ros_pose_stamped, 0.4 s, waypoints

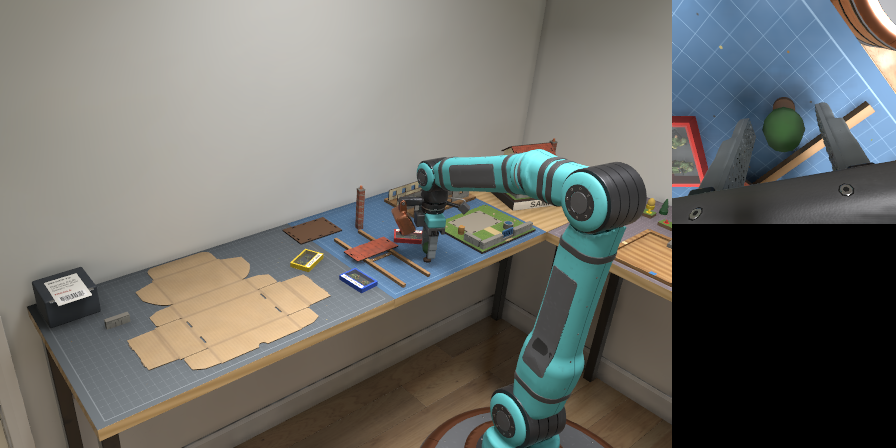R 512 -92 41, 0 0 -100, -86 50 0, 54. Base. Camera -553 1078 942, 69 -55 -47, -61 -79 3
pose: {position: {x: 0.5115, y: -0.0923, z: 0.0405}, orientation: {x: 0.498, y: -0.867, z: 0.001, w: 0.000}}
gripper: {position: 0.0542}
base: {forward: 0.0000, left: 0.0000, turn_left: 0.000}

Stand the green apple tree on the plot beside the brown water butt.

pose: {position: {x: 0.5115, y: -0.0920, z: 0.0404}, orientation: {x: 0.498, y: -0.867, z: 0.001, w: 0.000}}
gripper: {position: 0.0281}
